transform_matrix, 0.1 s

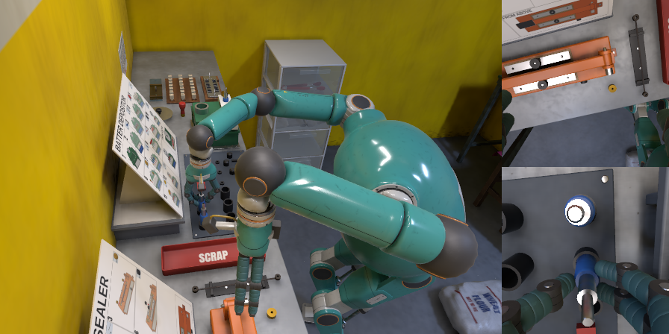R 562 54 62, 0 -2 -100, 97 25 -1, 16, tips 0 -17 145, 12 17 147, -12 15 147. L 394 464 301, 0 0 -100, 0 -100 0, 126, tips 0 75 145, 12 -74 147, -12 -74 147. Base. Camera 397 858 862, 2 -78 -63, -99 -8 7
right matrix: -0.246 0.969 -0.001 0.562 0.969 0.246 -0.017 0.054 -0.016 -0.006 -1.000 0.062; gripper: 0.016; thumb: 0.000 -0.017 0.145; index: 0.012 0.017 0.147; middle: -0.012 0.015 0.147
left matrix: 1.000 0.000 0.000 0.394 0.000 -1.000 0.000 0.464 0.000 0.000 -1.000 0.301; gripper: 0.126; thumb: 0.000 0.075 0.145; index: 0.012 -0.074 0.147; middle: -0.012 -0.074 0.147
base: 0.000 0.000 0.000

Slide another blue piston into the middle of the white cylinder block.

right gripper: 0.000; thumb: 0.000 -0.009 0.143; index: 0.012 0.011 0.145; middle: -0.012 0.009 0.145
